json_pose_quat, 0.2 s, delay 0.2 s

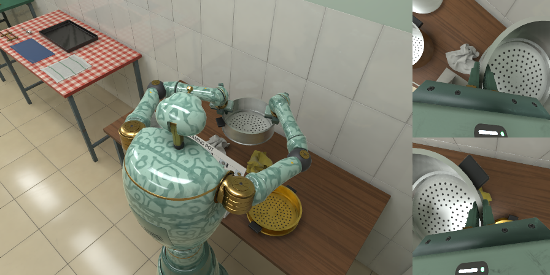R 627 -112 372, 39 15 -91, 32 -95 -1, 9. L 552 139 367, 49 12 -87, 30 -95 3, 9. Base. Camera -508 -508 1462, 56 41 -72, 58 -82 -1
{"right": {"position": [0.627, -0.112, 0.372], "rotation": [0.042, -0.964, -0.157, -0.209], "gripper": 0.009}, "left": {"position": [0.552, 0.139, 0.367], "rotation": [0.023, -0.954, -0.150, -0.258], "gripper": 0.009}, "base": [0.000, 0.000, 0.000]}

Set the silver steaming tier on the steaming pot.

{"right": {"position": [0.628, -0.114, 0.374], "rotation": [0.030, -0.967, -0.140, -0.212], "gripper": 0.000}, "left": {"position": [0.551, 0.136, 0.368], "rotation": [0.032, -0.955, -0.146, -0.255], "gripper": 0.000}, "base": [-0.001, 0.014, 0.013]}
